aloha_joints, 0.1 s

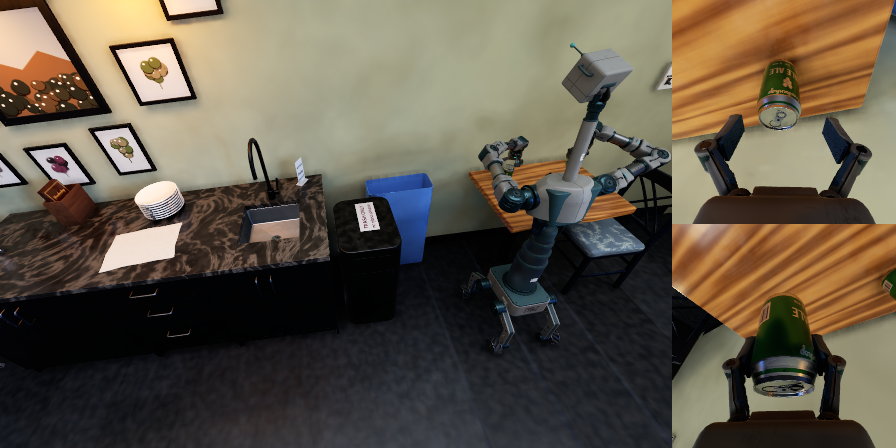R joints 138 79 -102 128 -87 104 -103, 397 -391 270, 28 -18 -94, 52 85 -1, 66. L joints 110 -3 -105 70 92 -67 51, 588 -130 136, 31 -13 -94, 39 92 0, 96. Torso joints 254. Base. Camera -1019 1181 1330, 74 -4 -67, -14 -99 -9
[1.921, -0.046, -1.826, 1.228, 1.603, -1.172, 0.892, 1.00, 2.402, 1.385, -1.782, 2.232, -1.520, 1.814, -1.798, 0.68, 0.254, 0.000, 0.000, 0.000]

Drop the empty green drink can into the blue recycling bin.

[1.863, -0.078, -1.847, 1.184, 1.564, -1.139, 0.895, 1.00, 2.403, 1.384, -1.780, 2.231, -1.518, 1.816, -1.798, 0.62, 0.254, 0.000, 0.000, 0.000]
